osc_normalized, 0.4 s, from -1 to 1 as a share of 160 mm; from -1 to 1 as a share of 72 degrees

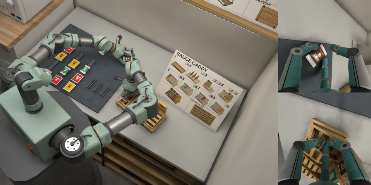R 536 -42 78, -5 1 -100, 100 -2 -5, 9, tips 0 -20 147, 9 6 145, -4 6 145. L 755 176 33, 62 -40 -68, 57 -37 73, 39, tips 0 25 146, 25 -13 147, -25 -14 147. Base. Camera -181 -671 1575, 43 34 -84, 71 -70 9

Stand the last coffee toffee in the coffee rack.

[0.002, -0.001, 0.008, 0.000, 0.000, 0.000, 0.77, 0.000, -0.021, 0.003, 0.018, 0.014, 0.002, -0.026, 0.017, 0.002, 0.000, 0.000, 0.000, 0.000, 0.000, 0.000, 0.67, 0.000, 0.000, 0.000, -0.013, 0.000, -0.007, 0.013, 0.004, -0.006, 0.000, 0.000, 0.000]
